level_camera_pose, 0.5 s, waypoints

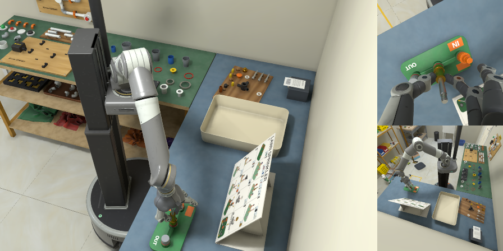R -69 1309 807, 8 100 6, 73 -10 68, 16, tips 0 -20 175, 30 95 176, 0 19 178, -30 97 176. Base. Camera 1413, 0 71 70, 100 0 0
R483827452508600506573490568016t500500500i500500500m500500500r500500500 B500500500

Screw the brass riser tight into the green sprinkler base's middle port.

R483828452509599496592490463001t500518493i500501500m500472487
